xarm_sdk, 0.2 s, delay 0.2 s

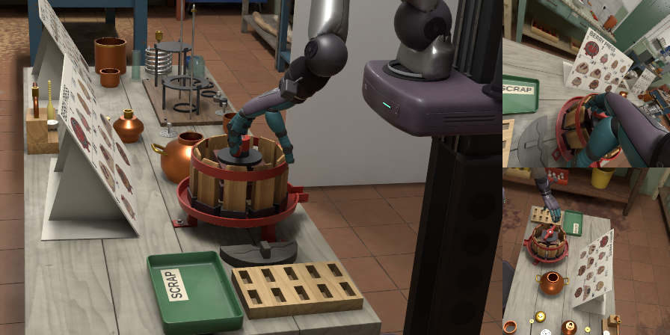R 426 124 208, -3 -4 -100, 79 -62 0, 96, tips 15 -17 121, 21 96 125, 4 98 125, -12 100 121, -28 98 105. Base. Camera 832 1543 799, -25 -89 -39, -97 24 6
arm.set_servo_cartesian([426.3, 124.5, 208.1, 179.7, 2.7, 51.9])
arm.set_gripper_position(850)
arm.move_thumb(14.7, -17.1, 120.7)
arm.move_index(21.0, 95.7, 125.4)
arm.move_middle(3.7, 98.3, 125.2)
arm.move_ring(-12.4, 99.7, 121.3)
arm.move_little(-28.1, 97.7, 105.5)
base.move(0.0, 0.0, 0.0)

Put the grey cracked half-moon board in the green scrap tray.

arm.set_servo_cartesian([420.3, 185.9, 114.0, 180.2, 4.3, 79.7])
arm.set_gripper_position(562)
arm.move_thumb(14.7, 2.3, 124.2)
arm.move_index(20.9, 75.2, 125.4)
arm.move_middle(3.7, 78.3, 125.2)
arm.move_ring(-12.4, 78.0, 121.3)
arm.move_little(-27.5, 88.9, 108.9)
base.move(-0.2, 0.0, 0.0)
